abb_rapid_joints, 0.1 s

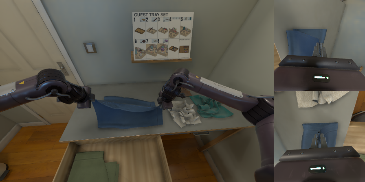R joints 81 44 -81 102 -84 -17 48, 528 -167 950, 26 4 -97, -96 -13 -26, 8. L joints 107 69 -103 125 -72 -24 58, 515 277 1029, 57 6 -82, 82 9 57, 3. Torso joints 740. Base. Head 0 43. Camera 139 1 1456, 73 0 -68, 0 -100 0
T_ROB_R: MoveAbsJ [81.4,43.9,-81.2,101.9,-83.7,-17.1,47.9], vmax, fine, tool0;
T_ROB_R: g_MoveTo 8.0;
T_ROB_L: MoveAbsJ [107.3,69.1,-102.9,124.6,-71.6,-23.6,58.2], vmax, fine, tool0;
T_ROB_L: g_MoveTo 2.5;
Set_torso [740.3];
Set_base [0.0,0.0,0.0];
Set_head [0.1,43.0];

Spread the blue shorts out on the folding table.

T_ROB_R: MoveAbsJ [81.3,44.2,-81.1,103.1,-84.0,-17.2,48.7], vmax, fine, tool0;
T_ROB_R: g_MoveTo 4.0;
T_ROB_L: MoveAbsJ [107.4,69.8,-102.8,125.3,-72.0,-23.6,58.3], vmax, fine, tool0;
T_ROB_L: g_MoveTo 0.7;
Set_base [4.6,-2.0,0.1];
